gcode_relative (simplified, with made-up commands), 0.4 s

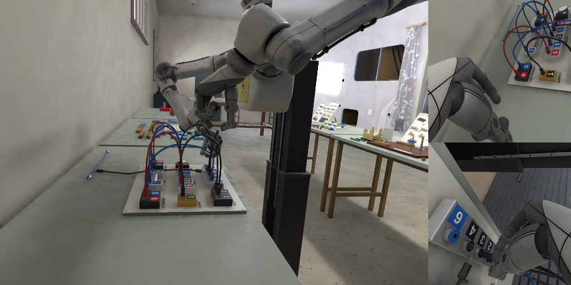R 252 8 100, 33 68 -65, -93 35 -11, 0, tips 19 44 122, 20 57 123, 7 47 72, -11 45 64. L 312 540 304, 0 0 -100, -71 70 0, 12, tips 16 -30 122, 18 -71 124, 7 -47 80, -11 -43 71. Base. Camera 418 1174 400, -16 -97 -20, -99 15 5

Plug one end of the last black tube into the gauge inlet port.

T1 G91 G1 X0.0 Y0.0 Z0.0 A0.0 B0.0 C0.0 S13.7
T1 M100 (thumb) -2.1 -18.5 0.7
T1 M100 (index) -1.0 17.4 1.8
T1 M100 (middle) 0.0 -0.3 7.3
T1 M100 (ring) -0.3 -1.5 6.7
T2 G91 G1 X0.0 Y0.0 Z0.0 A0.0 B0.0 C0.0 S12.6
